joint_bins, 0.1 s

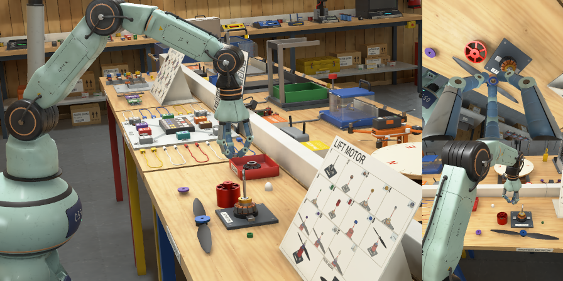R joints 9 31 81 1 62 61, 551 -85 170, -1 0 -100, 33 -94 -1, 17, tips 0 -16 147, 15 8 147, -14 8 147. Torso joints 292. Base. Camera 602 -1868 662, -6 97 -25, 100 5 -6

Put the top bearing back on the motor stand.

134 135 116 129 134 117 4 128 128 128 128 128 128 128 128 128 128 128 128 128
